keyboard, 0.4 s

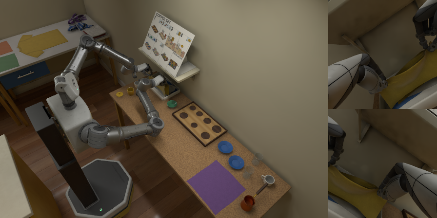R -22 1237 1405, 36 86 36, 68 -50 53, 0, tips 17 42 134, 18 58 135, 7 48 67, -11 46 61. L -129 1248 1541, 45 87 22, -71 50 -50, 0, tips 17 -41 133, 19 -57 134, 7 -48 68, -12 -47 60. Base. Camera 1360, -1 74 68, 100 1 0

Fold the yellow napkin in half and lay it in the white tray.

R> a1 f6 s2 j1 L> a4 f6 s3 j1
